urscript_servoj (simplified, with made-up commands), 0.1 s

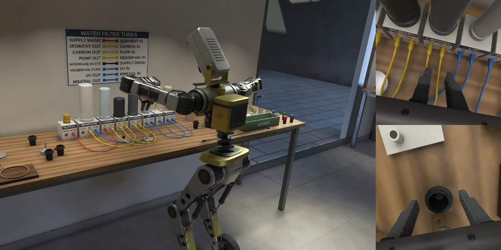R joints 104 81 -119 108 -101 82 -51, 365 -440 56, -3 -17 -98, -98 17 0, 68. L joints 103 30 -103 103 -107 69 -112, 524 73 164, 48 -9 -87, -17 -98 0, 24. Torso joints 374. Base. Camera -1009 1350 727, 64 -70 -31, -72 -69 7
right: servoj([1.8211, 1.4130, -2.0699, 1.8923, -1.7577, 1.4281, -0.8938])
right: rq_move(97)
left: servoj([1.8003, 0.5228, -1.7909, 1.7906, -1.8708, 1.2001, -1.9606])
left: rq_move(200)
set_torso([0.374])
set_base([0.000, 0.000, 0.0000])

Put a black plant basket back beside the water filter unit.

right: servoj([1.7998, 1.4107, -2.0773, 1.8846, -1.7677, 1.4004, -0.8924])
